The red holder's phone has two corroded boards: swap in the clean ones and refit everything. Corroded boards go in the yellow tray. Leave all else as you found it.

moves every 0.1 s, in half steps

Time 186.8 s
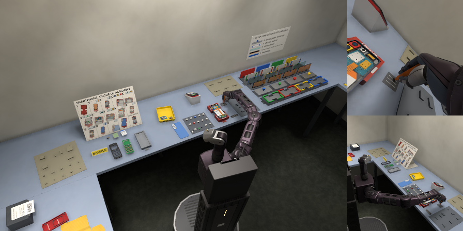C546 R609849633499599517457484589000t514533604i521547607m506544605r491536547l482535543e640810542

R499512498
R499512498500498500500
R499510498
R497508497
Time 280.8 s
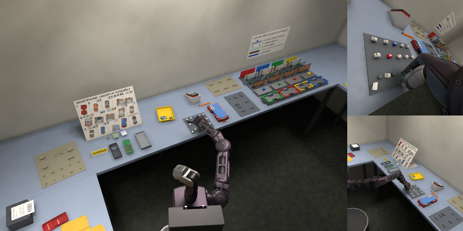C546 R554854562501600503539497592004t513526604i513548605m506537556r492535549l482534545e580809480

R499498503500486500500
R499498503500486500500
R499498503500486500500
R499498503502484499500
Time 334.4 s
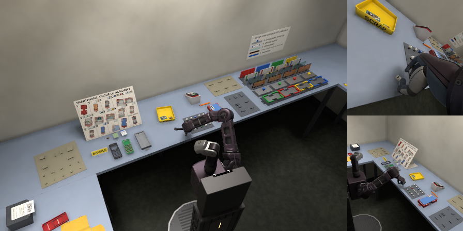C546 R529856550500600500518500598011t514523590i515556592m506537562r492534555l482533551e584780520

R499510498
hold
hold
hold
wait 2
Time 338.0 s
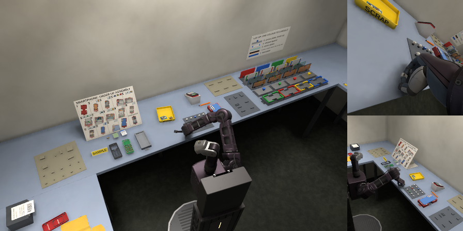C546 R528863550500600500520500598002t515527590i516547591m506537557r492534551l482533547e582783523

hold
Rm500500498r500501498l500501498
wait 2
R499500498
R499496498m500501499r500501499l500501499
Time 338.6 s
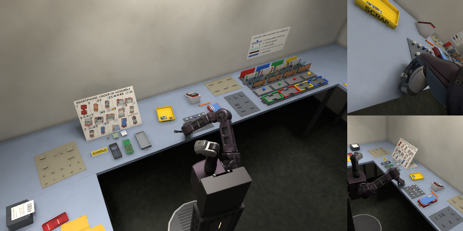C546 R528863550500600500520500598002t514527590i515547591m506537555r492535549l482534545e582783523

R499494498
R497492499
R497492499
Rt501505498i501495497
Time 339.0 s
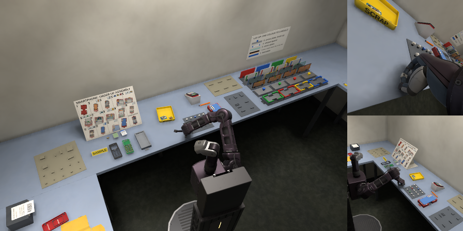C546 R528862550500600500520500598002t514528590i515547592m506538554r492535548l482535544e582783522

R499496498
hold
hold
hold
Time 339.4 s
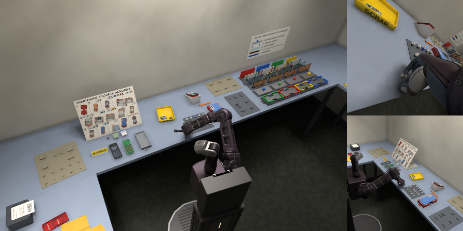C546 R528861550500600500520500598002t515528590i516547591m506538554r492535548l482535544e582783522

R500498500
R502496499502496499500
R505492502503490501500
R506488504503486501500
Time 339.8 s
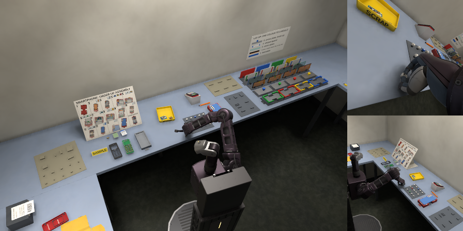C546 R529860550499600501516499599001t515528590i516547591m506538554r492535548l482535544e584782522

R507486506503486501500t500504499
R506486504503486501500
R509488505503484501500e524490495
R512488508504482500500
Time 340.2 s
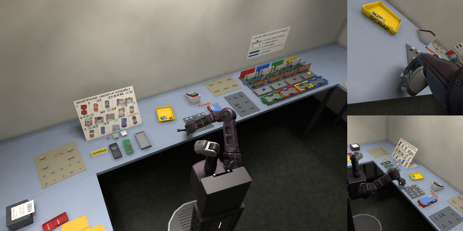C546 R531858552498600503505498600002t515528591i516547591m506538554r492535548l482535544e588781522

R513492510504482500500
R513496510503480501500e540514508
R513498512503480503500e551526514
R519498514503476503500e556526512
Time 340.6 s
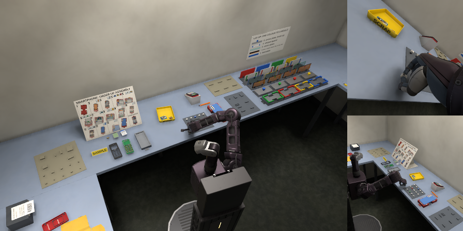C546 R534857554497600505492495600002t515528591i516547591m506538554r492535548l482535544e596783523

R522498517505474502500e562528510
R525498520507470502500e568538510
R523500521507470502500e570544509
R523500519505472502500e564542505
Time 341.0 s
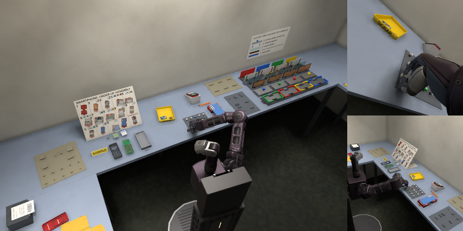C546 R538857559494600508472491596002t515528591i516547591m506538554r492535548l482535544e609789525

R519498516503476503500e551532499
R515498511503482503500
R510498509503488501500
R504500505502494499500
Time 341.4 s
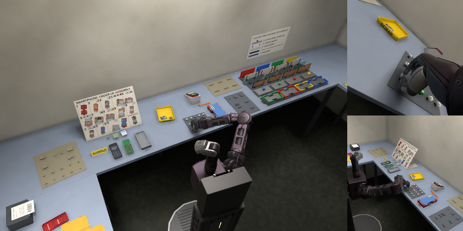C546 R541857561492599509461489592002t515528591i516547591m506538554r492535548l482535544e617794524

R501500502
R499498498500498500500
R499498498
hold
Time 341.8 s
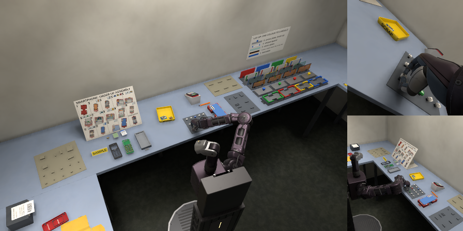C546 R541857562492599509460489591002t515528591i516547591m506538554r492535548l482535544e618794524

hold
R499500498501502502500
R499502498
R500504500501504504500
R500506500501506504500
